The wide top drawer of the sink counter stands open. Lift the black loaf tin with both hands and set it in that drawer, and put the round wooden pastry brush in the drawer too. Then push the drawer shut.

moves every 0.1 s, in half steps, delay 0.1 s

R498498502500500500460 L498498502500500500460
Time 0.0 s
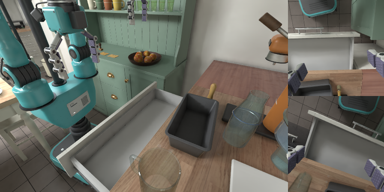C535 R452541346500600500542500591116e357478397 L493519428500600500541500591116e401479475

R508500497500500498460 L505504495498500500460
R521506491500500496460 L518514484496500498460
R549516476501502494500 L541532465493500495500
R577528463501504490460 L563550445491502491460
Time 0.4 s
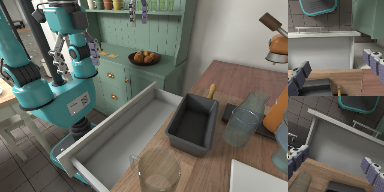C535 R454541345501600500542499591093e358478396 L495521427500600499541501591093e401479474

R603536452501504488464 L581566429487502488464
R618542444500504484500 L592576421485502488500
R624544443500504484500 L595580415484502486500
R624546441500506482500 L597580415484502486500
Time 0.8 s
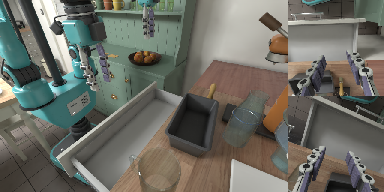C535 R469547338507600501543496590045e369480390 L507531416505600493542504591045e408481471

R624546441500506482500 L597580413484502486500
R626546441500506482500 L597580413484502486500
R626546441502506482500 L597582413484502486500
R626546441500506482500 L599582415484502486500
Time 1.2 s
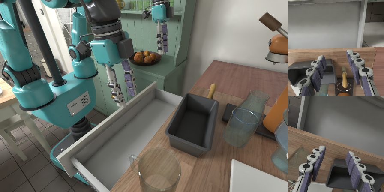C535 R489555329515599501545492589045e383485382 L523544402512598485544509590045e419484464

R626544441500506482500 L599582415484502486500
R626544441500504482500 L599580415484502486500
R624544441500504482500 L597580415484502486500
R622544442502504484500 L595578417484502486500
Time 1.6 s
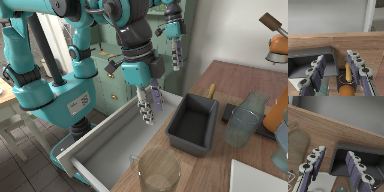C535 R509562320524597501547487587045e398495373 L538557389519595476545513588045e431491457

R607538449500504486500 L584568426485502488500
R585528460499504488500 L566554442487502490500
R555518475 L545534461491502493500
L523516481
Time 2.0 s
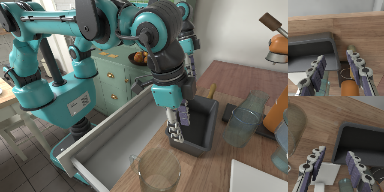C535 R525569311530595502548484586045e411509365 L551568378524592470547517587045e442501451

hold
hold
R500496502500500498500
hold
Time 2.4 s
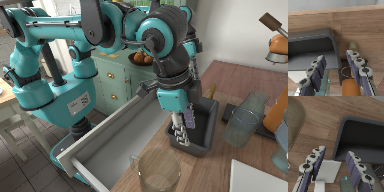C535 R527569310532595501548483586045e414513364 L553570376525591468548517586045e444503450

hold
hold
hold
hold
R498492504 L498494504
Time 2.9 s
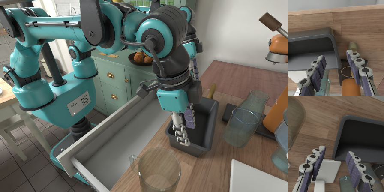C535 R528569310532595501548483586045e414513364 L553570376525591468548517586045e444503450

L496492503
hold
hold
hold
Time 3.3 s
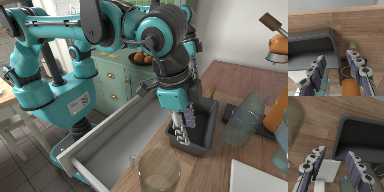C535 R528569311532595501548483586045e414512364 L553569376525591468548517586045e444503450

hold
R502508502 L502508498
R506522501 L505522493
R512542501 L510540487
R518554500 L514554482
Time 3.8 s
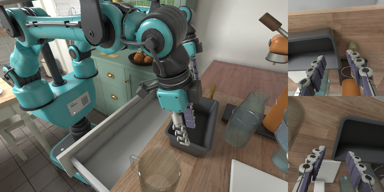C535 R528570311532595501548483586045e414513364 L553570376525591468548517586045e444503449

R522562503 L517560480
R522562503 L517560480
R518556502 L514554482
R514546502 L512546485
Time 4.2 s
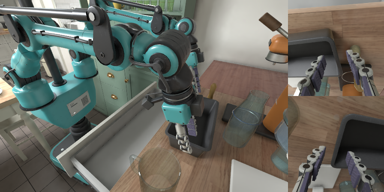C535 R531579311532595501548483586045e417516363 L556580373525591468548517586045e447508447

R508530501 L507530491
L502514496
hold
R498498502500500500460 L498496502500500500460
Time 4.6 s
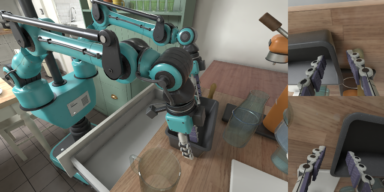C535 R533586311532595501548483586045e419519362 L558586371525591468548517586045e450511445

R498496502500500500460 L498496502500500500460
R500496502500500500460 L498496502500500500460
R500496502500500500462 L498498502500500500460
R498496502 L498496502500500500475
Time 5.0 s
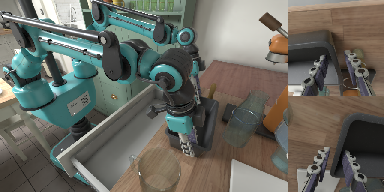C535 R533586311532595501548483586015e419520362 L558586371525591468548517586025e450511445

hold
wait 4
R496478502 L498478502
R490458503 L493458505
R462440512500502500500 L466440512500502500500
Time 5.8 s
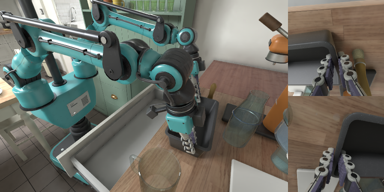C535 R533586311532595502548482586010e419520362 L557586370525591468548517586010e450511445

R427434521498504500500 L435434520
R389448533498506498500 L402448530500506498500
R364466540498508500500 L379468536
R352486544500508500500 L370486539500508500500
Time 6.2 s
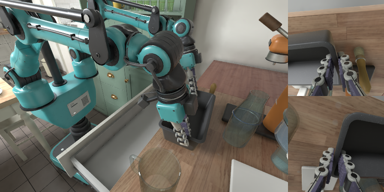C535 R526578313532595501549482586010e411508366 L551578372525591467549517585010e443503448

R347496546500510502500 L366496540500508500500
R345498548502510502500 L366498540502510502500
R343498547500510502500 L364500540
R345502548500508502500 L364502540502508502500
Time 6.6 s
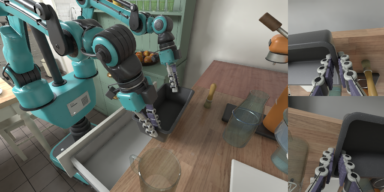C535 R503577320533594499552482583010e393492375 L531577378524591466553517583010e429491455

R356508545500508502500 L373508537500508500500
R389522535 L404522529
R429532524 L439534519
R464530512 L471532511
